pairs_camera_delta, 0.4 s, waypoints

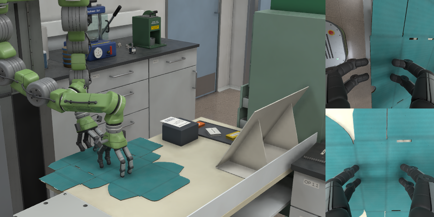R -178 221 1711, 0 95 33, -75 -22 62, 94, tips 18 -55 147, 18 55 146, -18 55 146, -18 -56 146. L -285 179 1909, 31 95 3, 68 -20 -71, 46, tips 18 32 131, 18 -31 130, -18 -31 130, -18 31 130. Base. Camera 1607, 0 -94 -33

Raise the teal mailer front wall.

R: position x=-2 y=+10 z=+5 rotation rx=+0.0 ry=+0.2 rz=+0.0 grip=-1 thumb thumb_x=+0 thumb_y=+0 thumb_z=+0 index index_x=+0 index_y=-1 index_z=+1 middle middle_x=+0 middle_y=+0 middle_z=+0 ring ring_x=+0 ring_y=+1 ring_z=+0 | L: position x=+17 y=-11 z=-20 rotation rx=+0.1 ry=-0.1 rz=+0.1 grip=+1 thumb thumb_x=+0 thumb_y=+0 thumb_z=+0 index index_x=+0 index_y=+0 index_z=+0 middle middle_x=+0 middle_y=+0 middle_z=+0 ring ring_x=+0 ring_y=+0 ring_z=+0 | base forward=+0 left=+0 turn_left=+0.0
